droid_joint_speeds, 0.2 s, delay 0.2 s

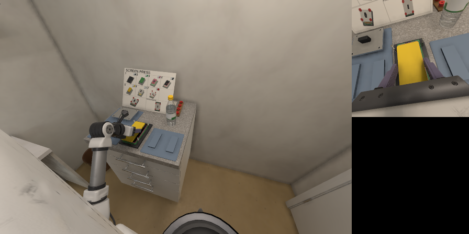R joints -113 49 55 109 114 84 15, 555 480 64, 71 14 -69, 20 -98 0, 67. Torso joints 623. Base. Camera 246 40 555, 68 36 -64, 46 -89 0

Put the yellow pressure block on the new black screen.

[0.00, -0.01, 0.01, -0.01, 0.01, -0.01, 0.01, 0.44, 0.000, 0.000, 0.000, 0.00]
